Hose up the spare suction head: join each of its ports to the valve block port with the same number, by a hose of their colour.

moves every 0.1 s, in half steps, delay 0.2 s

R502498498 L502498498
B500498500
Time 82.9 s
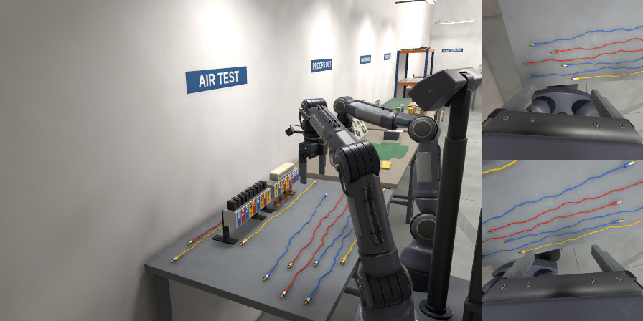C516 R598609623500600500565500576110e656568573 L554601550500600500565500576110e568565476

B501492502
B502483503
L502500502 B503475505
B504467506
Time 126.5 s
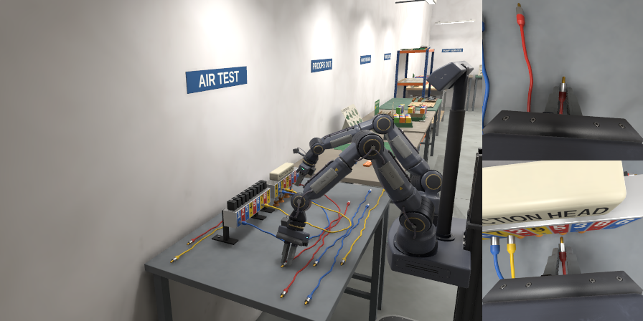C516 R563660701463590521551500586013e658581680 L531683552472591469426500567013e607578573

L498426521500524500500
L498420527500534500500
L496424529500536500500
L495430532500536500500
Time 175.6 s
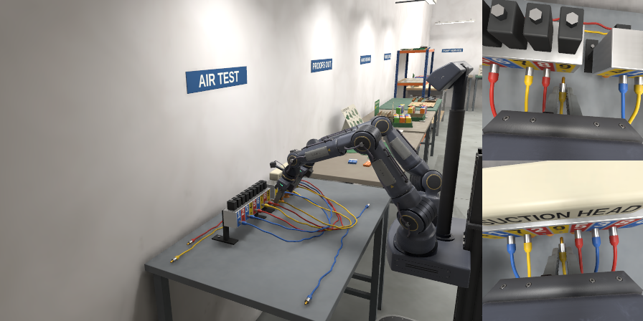C516 R558661694463591521550500586013e655583676 L531660646463590522551500586013e611578589

hold
hold
R496496501 L495498503498502498500
R491496504 L487498507
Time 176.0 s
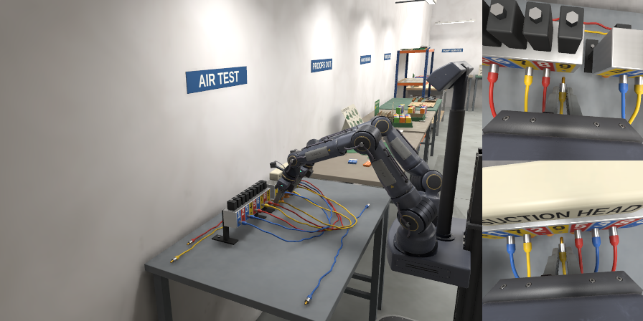C516 R558661694463591521551500586013e655583676 L531660646463590522551500586013e611578589

R489498506 L486498509
R489500506 L487498507
R489498506 L489498506
R490498508502500502500 L487498507
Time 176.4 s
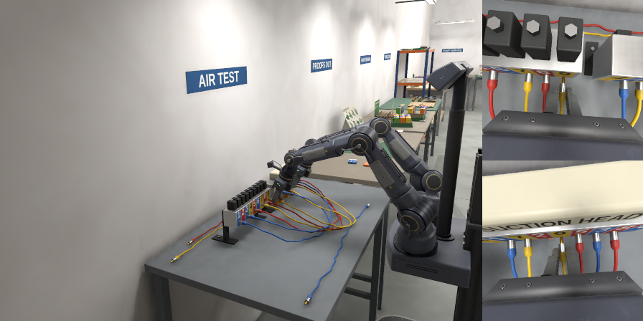C516 R556660695463591521551500586013e653584676 L528660648464591521551500586013e609579591

R489500506 L489500506502500502500
R491500506
hold
L495498503500500502500
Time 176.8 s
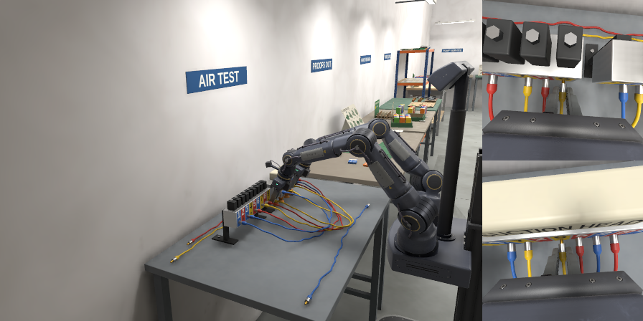C516 R555660695464591522551500586013e651586676 L527660649464591522552500586013e607581592

hold
R495500503498498502500 L495500503502500502500
R487500507486500511500 L488500509516500497500
R480502510475500518500 L481500514528500490500
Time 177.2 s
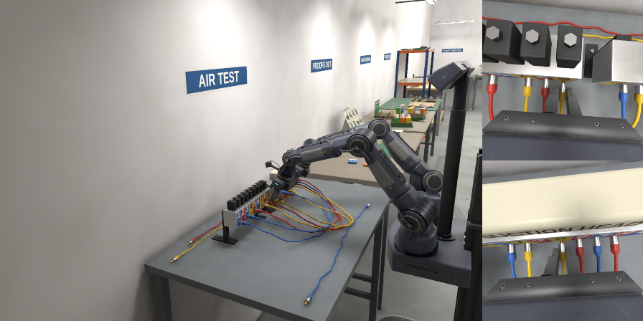C516 R555660696463591522551500586013e651586676 L527660649464591522552500586013e607581592

R478502511470500523500 L479502517536498486500
R476502513474502522500 L477502517532498489500
R476502513496502509500 L479502515509498502500
R477502515522502495500 L478502513485498516500
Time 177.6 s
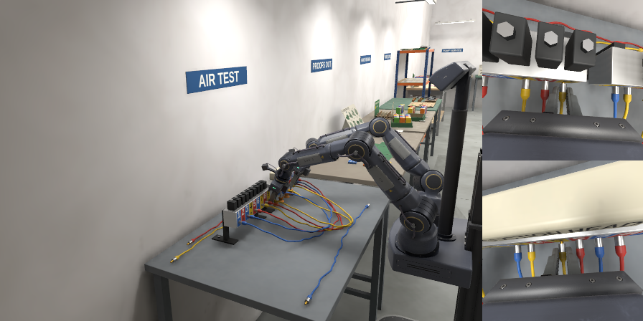C516 R554660696454589505549521584013e654586684 L526660649473588538550479584013e602583586

R475502516532500489500 L478502513472500522500
R477502515530500489500 L478502513474502522500
R478502513509500502500 L476502513498500509500
R480502510489498515500 L477502515518500498500
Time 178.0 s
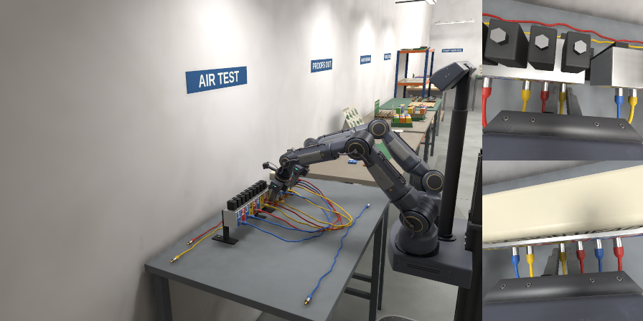C516 R553660696461591516551507586013e651587681 L525660650467591527551493586013e604583590

R480502510498498509500 L477502515507500505500
R482500510518500496500 L477502515491500514500
R491500506519500492500 L475502516500500510500
R498498500507500496500 L475502516518502500500
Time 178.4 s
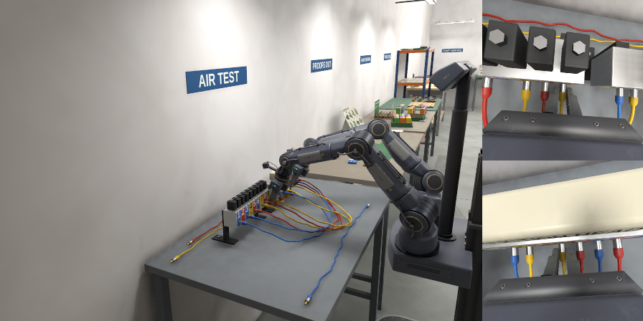C516 R553660696461591516551506586013e651588681 L525660650467591526551494586013e604583591

R503498497500500500500 L475502516509502506500
R505498495 L476502513489500517500
L491498506485500516500
L502496500
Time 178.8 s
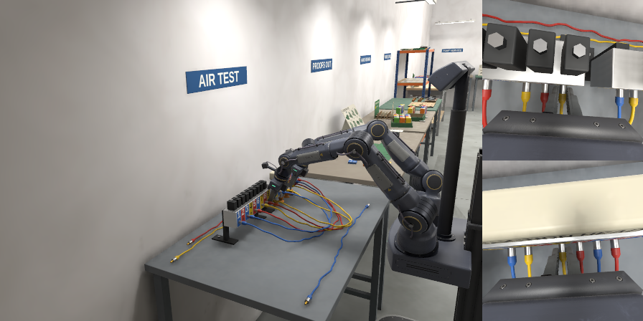C516 R553660697464591521551500586013e650588677 L525660650468591526551493586013e604583590

L507496496501502504500
L509496496
hold
hold
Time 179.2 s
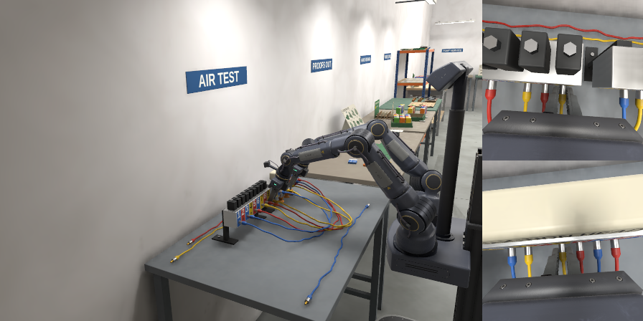C516 R553660697464591521551500586013e650587677 L525660650464591522552500586013e606582593

R506498499500500498511 L509496496500500498511
hold
hold
hold
hold
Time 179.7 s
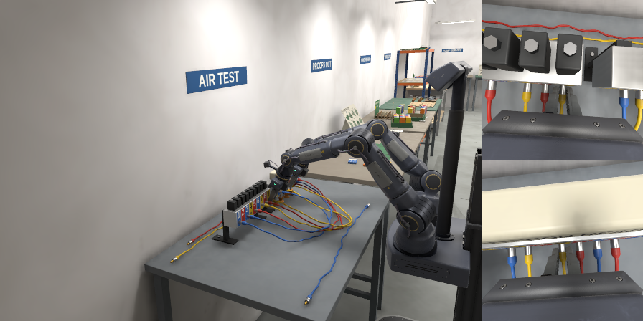C516 R553660697464591521551500586013e651586677 L525660650464591522552500586013e607581593

hold
R502490500 L504488499
R507470496 L507466496
R519452492500504502500 L514450479500496500500
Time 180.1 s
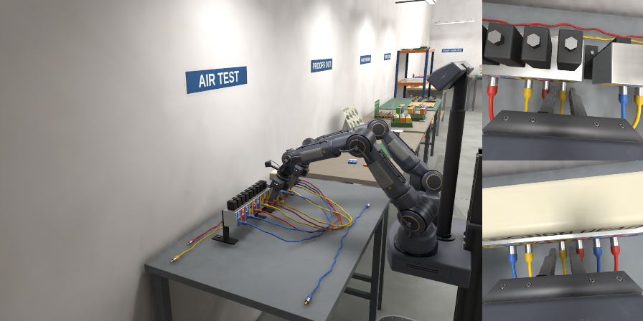C516 R554660696465591521551500586024e651587676 L526660649464591522552500586024e607581592

R536444488500512502500 L517446453500488500500
R552458487500520500500 L515460427500480500500
R563482489500528500500 L512482403500472500500
R567502488500534500500 L509500392498468500500
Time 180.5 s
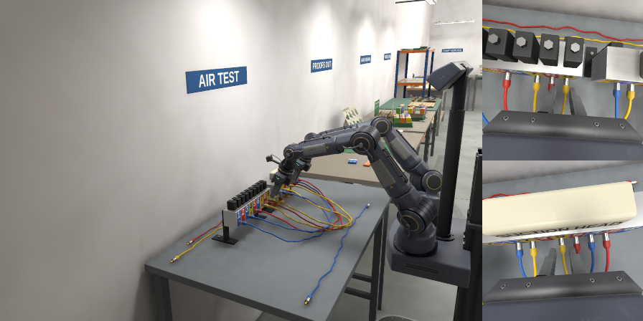C516 R558652695465591522554500584024e655582675 L528652644463591520548500588024e611577588

R571506487500536500500 L509504388498468500500
R571504487500534500500 L511504389500468500500
R571506487500534498500 L511504389500468500500
R571506487500534498500 L511504391500468500500
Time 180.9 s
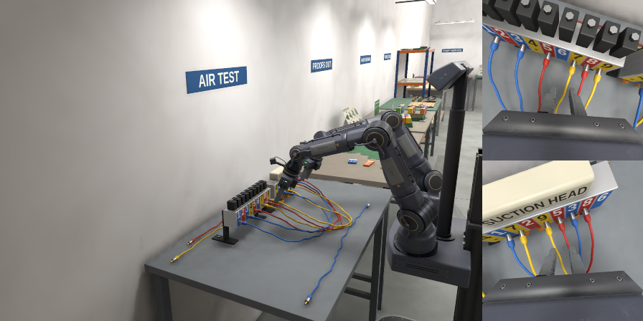C516 R571650692471591530572500569024e664575669 L530650622460591512528500596024e618572578

R571506487500536500500 L511504389498466500500
R571506487500534500500 L511502391498468500500
R573506486500536500500 L513502389500468500500
R570506485500536500500 L513504389500468500500
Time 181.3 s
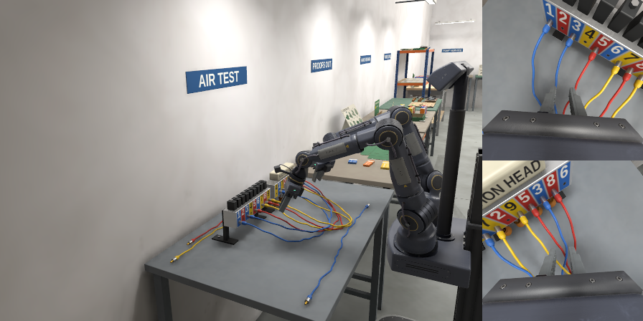C516 R586652689479591536587500549024e672570665 L532651599458591502504500600024e624569570

R570506485502534498500 L511504391500468500500
R571506487500534498500 L511504391498466500500
R573506486500536500500 L513504389498466500500
R570510485500534500500 L513502391500468500500
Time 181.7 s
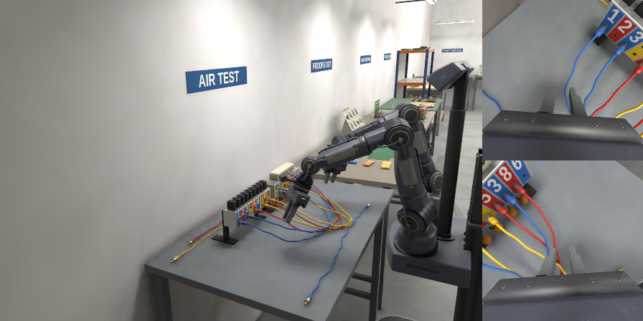C516 R601653686489591541597500525024e679567661 L534652575459591492480500598024e628568562

R566514486500534500500 L514502393500468500500
R565522488500534498500 L513504391500468500500
R565526486500534498500 L513508391498468500500e490502502
R563530487500536500500 L513514391498466500500e482506510
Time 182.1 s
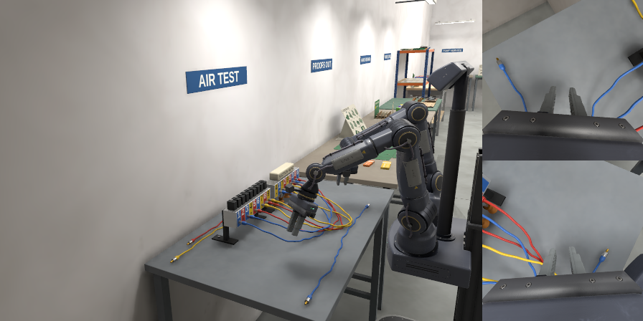C516 R616656683500591542600500499024e685565659 L537653551462591482457500590024e630568558

R559536487500536500500 L513522397500466500500
R557540488500534500500 L514534401500468500500
R556540486500534500500 L514546403498468500500
R556538486500534500500 L512552412498468500500
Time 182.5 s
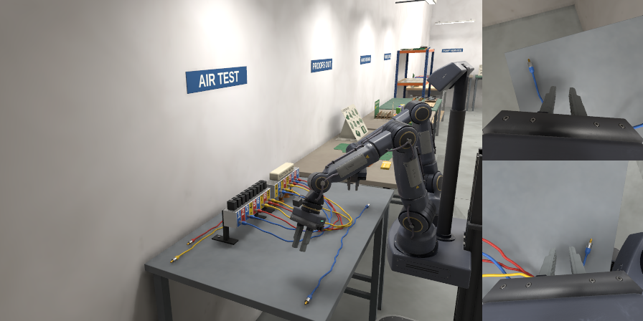C516 R629662680511591540596500473024e687565656 L539657528468591473436500577024e627569559

R553538489500532500500 L511556420500470502500
R545532488500526500500 L510550432500474502500
R535522490500520500500 L509536447500480500500
R522514495500512500500 L508522470500488500500
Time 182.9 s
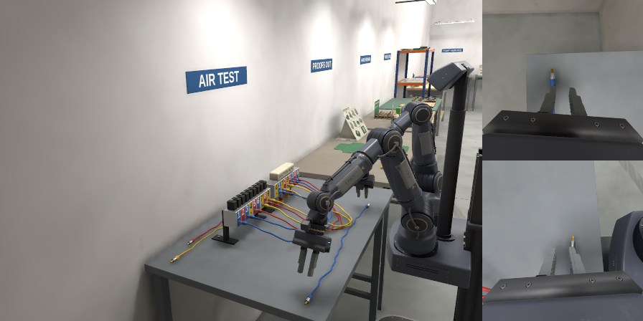C516 R640671677521591537586500449024e686565653 L542669508475591466419500559024e615574560

R510506500
hold
L502496502
hold
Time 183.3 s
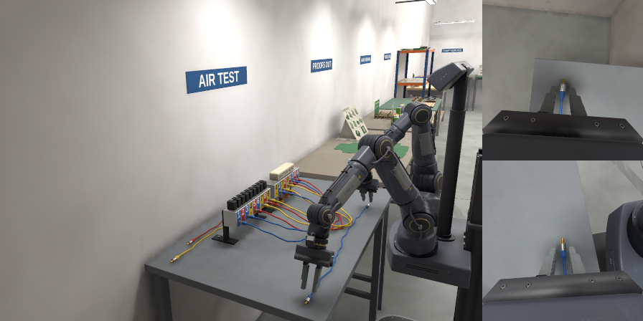C516 R645675676525590535581500441024e685566652 L543675500479591464414500551024e609578559

L502498500
R502502502 L502500500
R504516501498502500500 L502516500
R504532501498504500500 L502532500
R502536502 L502534500
R502530502 L504528501
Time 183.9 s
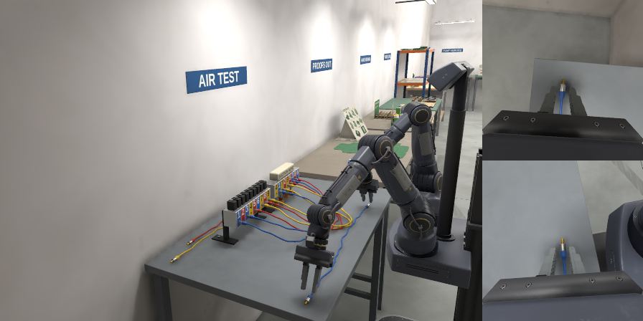C516 R645676676525591534580500441024e684566652 L543676500478591464414500551024e608579559

R502522502 L504520501
R502516500 L502512502
L502506502
R504504499500500500500
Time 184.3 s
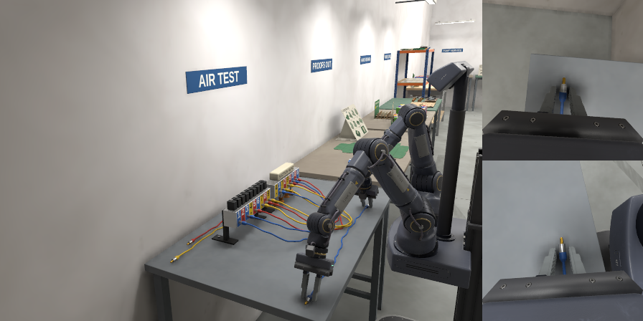C516 R645683676526591533580500440024e678568650 L543683500479591464414500551024e605581559

hold
hold
R504504499500500500476 L502500502500500500476
hold
hold
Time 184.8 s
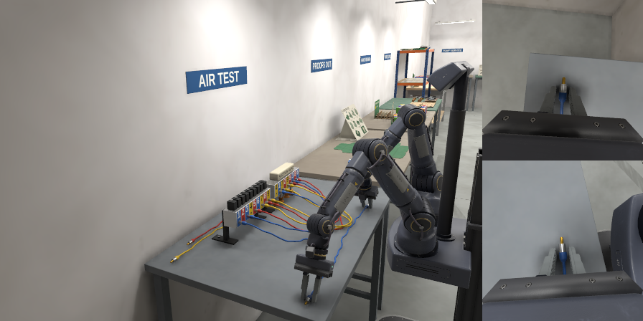C516 R645683676526591534580500440024e678568649 L543683500478591464414500551024e604582559

L504500499
hold
hold
R502492502 L503488503
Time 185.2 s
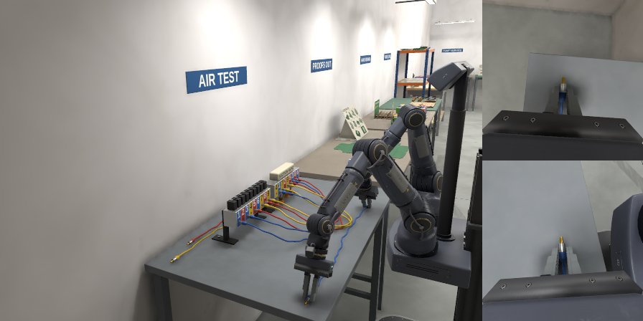C516 R645683676526590534580500440014e678569649 L542683500478591464414500551013e604582559

R502470502498498500500 L502468510
R499442504498488500500 L499440523500510500500
R497424507500474500500 L497420542500522500500
R493418508502466502500 L493412555500530500500
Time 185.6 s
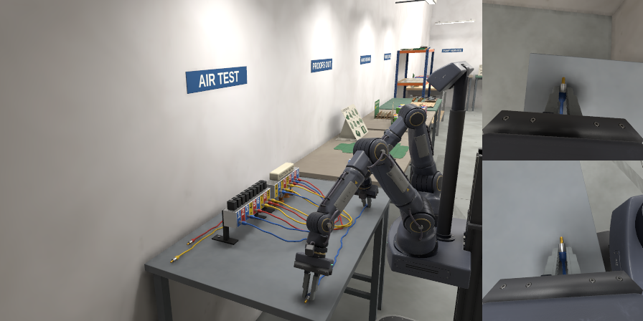C516 R645681676526591534580500440013e680568650 L542681501479591464414500551013e606580559

R491418508502464500500 L491412563500534500500
R486426511500462500500 L488418570500536500500
R481436516500462500500 L488430578500536500500
R474448522502462500500 L488446586500536500500
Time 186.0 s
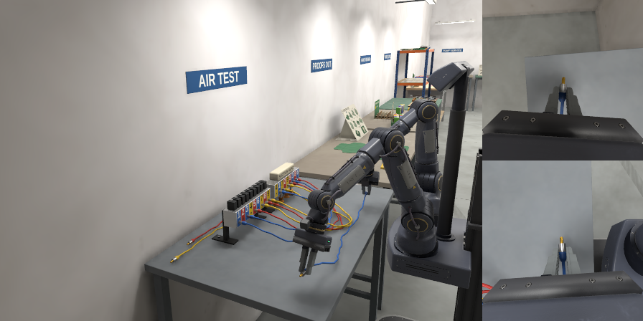C516 R643664677517591539592500460013e696563658 L541663511472591469426500567013e620572559

R463460526502462500500 L488464595500538500500
R452472533500462500500 L485476603500538502500
R445486540500464500500 L488488605500536502500
R440494546500462502500 L487494609500536500500
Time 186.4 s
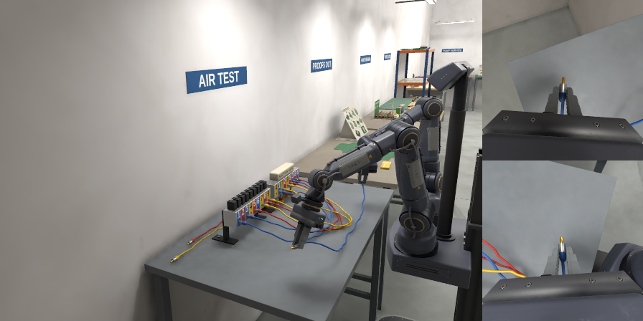C516 R637652682505590542599500488013e703563665 L537651530464591478448500585013e630568556

R434496547500460502500 L487496611500536500500
R434498547500462502500 L487498611500536500500
R436498544500462500500 L487498611502536500500
R436498544500462500500 L489498609502536500500
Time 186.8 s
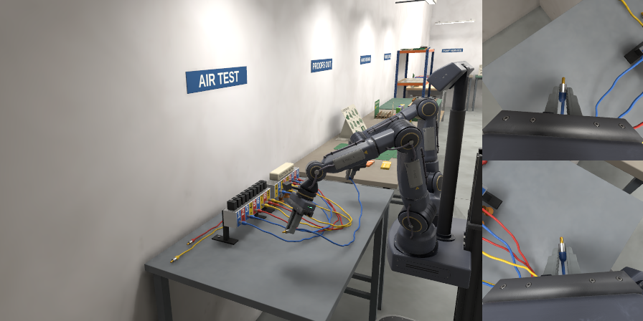C516 R623650691493591542599500516013e698563667 L534650553459590488472500596013e631568557

R434496545500462502500 L489496611500536500500
R436498544500462502500 L487496611500536502500
R436498544500462502500 L489498609500536500500
R436496544500462500500 L489496609500536500500
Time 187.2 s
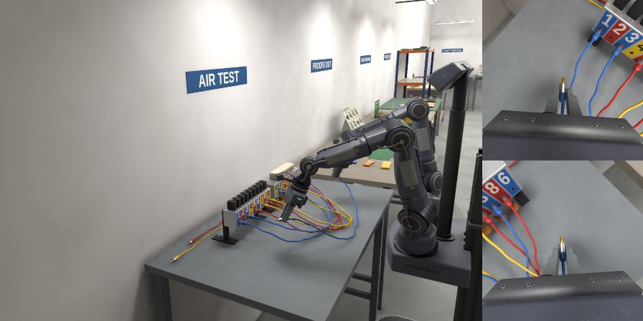C516 R608650701482591538590500543013e690565670 L530650577458591499499500600013e627568562

R438496544500462500500 L489496609502534500500
R438498544500462502500 L488498607502534502500
R435500542500462502500 L488502605500536502500
R437514540500466500500 L483514594500532500500
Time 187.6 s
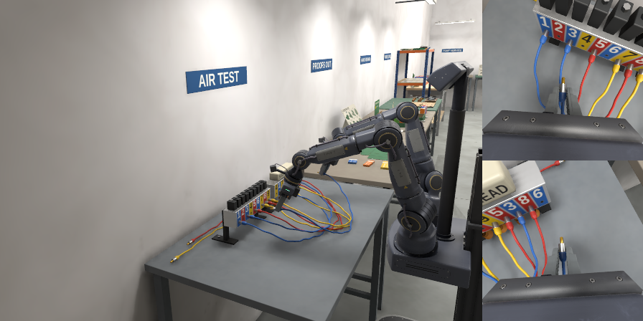C516 R594650710472591532574500567013e682568676 L527649601459591511526500597013e621570569

R442536537500472500500 L475534573500524500500
R453546529500480502500 L472546549502514500500
R469542519500488502500 L477544525502508502500
R484530510 L486528509500504502500
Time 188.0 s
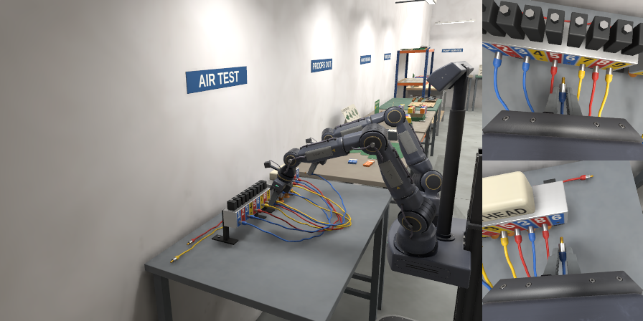C516 R580654719465591523556500583013e671575684 L522653621463591520547500588013e612575577

R495514503500496500500 L495512503
hold
hold
hold
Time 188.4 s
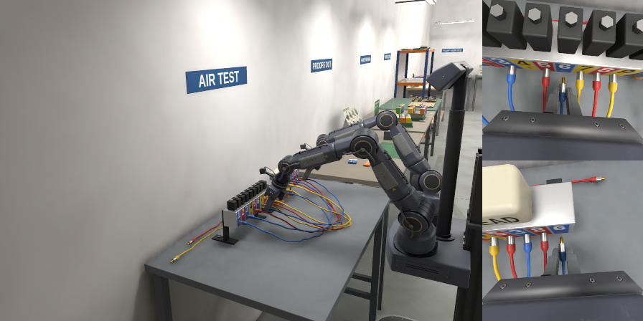C516 R575661722463591521550500586013e666579687 L518660625463590521551500586013e607579580

hold
R498496502 L494496501500502498500
R493494506500502500500 L487496505
R489496506 L487498507
R489498506 L490498508
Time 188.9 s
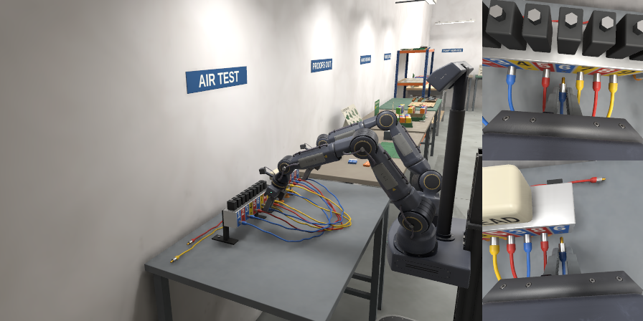C516 R575660722463591521550500587013e666579687 L518660625463591522551500586013e606580581

R489498506 L490498508
R487500507 L488500509
R490500508502500502500 L489498506500500502500
hold
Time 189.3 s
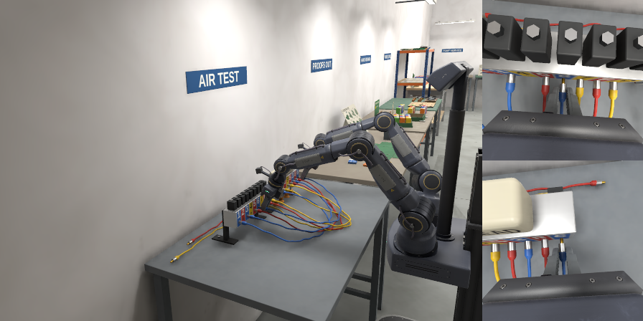C516 R572660724464591521551500586013e664580688 L515660627464591521551500586013e603582582

hold
R486500509488500511500 L484500510516500499500
R480500510473500518500 L479500515531500491500
R478500511468500523500 L479500515536500488500
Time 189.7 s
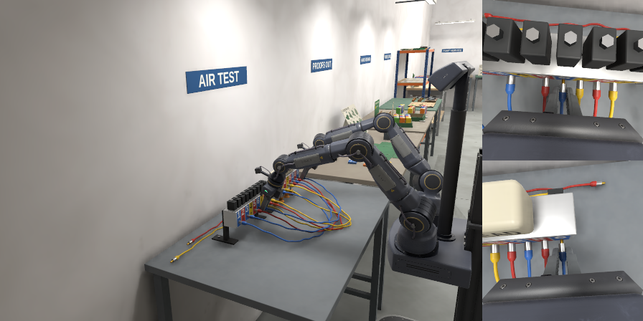C516 R572660724464591521551500586013e663581688 L515660627465591521552500586013e603583583

R476502513476502522500 L477500515533498491500
R474502514498502509500 L475500516509498502500
R475502516522502495500 L473502516483498518500
R475502516532500489500 L473502516472498524500
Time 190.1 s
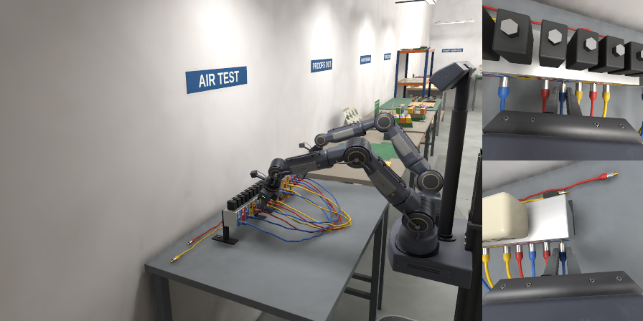C516 R571660724454589502549523584013e667584698 L514660628475588541551476583013e597587575

R475502518534500489500 L473502516473498526500
R473502518536500488500 L476502513472500524500
R475500518532498489500 L478500513476502523500
R477500515509498502500 L476500513498502511500
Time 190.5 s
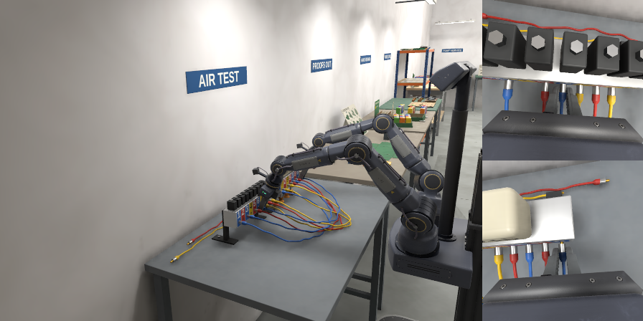C516 R571660725464591518551503586013e661583690 L513660628465590524551497586013e600585583

R476500513485498517500 L478500513520502496500
R476500513473500526500 L479500515532500489500
R476500513476502523500 L477500515531500491500
R476500513498500511500 L477500515511500504500
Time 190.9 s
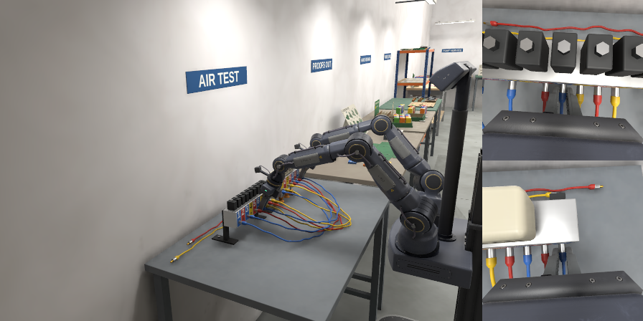C516 R570660725467592523550497586013e659584688 L513660628463591520552503586013e601585585

R480500512520500498500 L478500513489500517500
R489498506520500496500 L489498506485500516500
R500498500508500498500 L500498500493500508500
R505496497 L503496497
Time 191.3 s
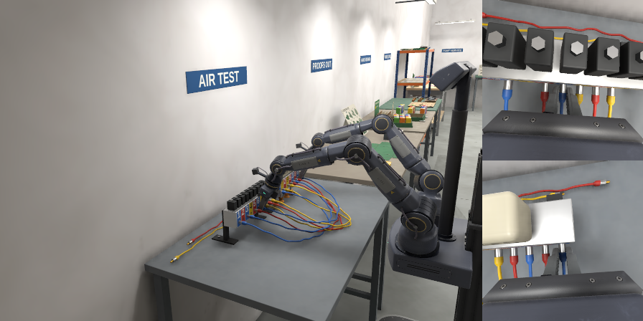C516 R570660725464592518550503586013e661584690 L513660628466591525551496586013e600585583

R507496496 L505496497500502502500
R507496496500500500500 L505496497
hold
hold
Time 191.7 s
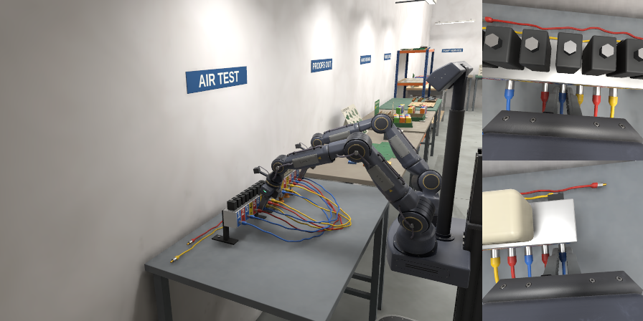C516 R570660725465591520551500586013e661582689 L513660628464591522551500586013e602583583

hold
R507496496500500500511 L505496497500500500511
hold
hold
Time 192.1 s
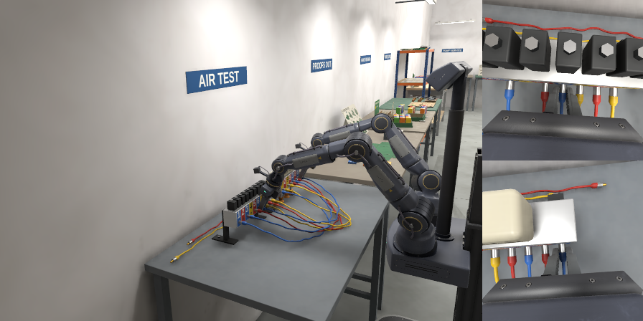C516 R570660725465591520551500586013e662582689 L513660628463590522552500586013e602583583

hold
hold
hold
R502498500 L504492499
